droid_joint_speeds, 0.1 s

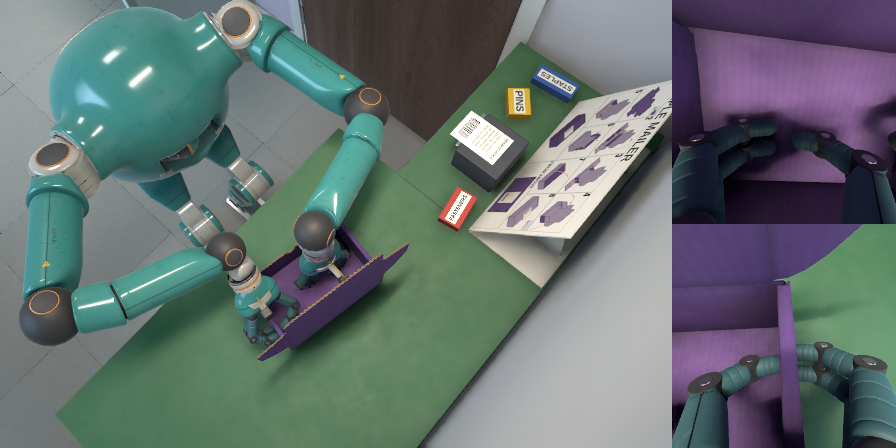R joints 137 64 -101 118 -118 75 8, 593 -140 13, 61 -11 -78, -14 -99 4, 6, tips 0 -10 127, 12 13 129, -12 13 129. L joints 115 39 -60 84 -97 99 -25, 564 7 4, 7 -6 -100, -8 -100 5, 15, tips 0 17 129, 12 -15 130, -12 -15 131. Torso joints 300. Base. Camera 817 -140 1159, -26 20 -95, 70 71 -4

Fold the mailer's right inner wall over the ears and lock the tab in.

[0.00, -0.01, -0.01, -0.01, 0.00, 0.00, 0.01, 0.94, 0.000, -0.011, 0.001, 0.000, 0.032, 0.001, 0.000, 0.031, 0.002, 0.00, 0.00, 0.00, 0.00, 0.00, 0.00, 0.00, 0.86, 0.000, 0.000, 0.000, 0.000, 0.000, 0.000, 0.000, 0.000, 0.000, 0.000, 0.000, 0.000, 0.00]
